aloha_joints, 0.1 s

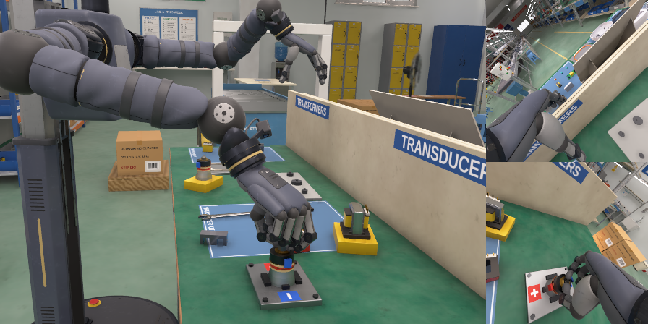R joints 63 84 -78 86 61 -47 47, 520 -596 62, 0 1 -100, 86 -51 0, 2, tips 18 35 106, 19 58 108, 7 45 63, -10 42 57, -22 42 51. L joints 86 25 -62 92 53 -97 55, 616 89 283, 0 0 -100, -100 0 0, 96, tips 15 12 123, 21 -106 124, 4 -106 125, -13 -107 122, -28 -104 102. Torso joints 657. Base. Camera 464 -1218 358, -1 97 -24, 100 2 2
[1.499, 0.437, -1.089, 1.602, 0.932, -1.693, 0.965, 1.00, 0.015, 0.012, 0.123, 0.021, -0.106, 0.124, 0.004, -0.106, 0.125, -0.013, -0.107, 0.122, -0.028, -0.104, 0.102, 1.099, 1.460, -1.354, 1.509, 1.070, -0.812, 0.819, 0.02, 0.018, 0.035, 0.106, 0.019, 0.058, 0.108, 0.007, 0.045, 0.063, -0.010, 0.042, 0.057, -0.022, 0.042, 0.051, 0.657, 0.000, 0.000, 0.000]

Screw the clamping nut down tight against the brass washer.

[1.499, 0.434, -1.090, 1.598, 0.932, -1.693, 0.964, 1.00, 0.015, 0.012, 0.123, 0.021, -0.106, 0.124, 0.004, -0.106, 0.125, -0.013, -0.107, 0.122, -0.028, -0.104, 0.102, 1.134, 1.391, -1.368, 1.527, 0.876, -1.073, 1.279, 0.00, 0.019, 0.042, 0.103, 0.020, 0.050, 0.104, 0.007, 0.045, 0.063, -0.010, 0.042, 0.056, -0.021, 0.042, 0.051, 0.657, 0.000, 0.000, 0.000]
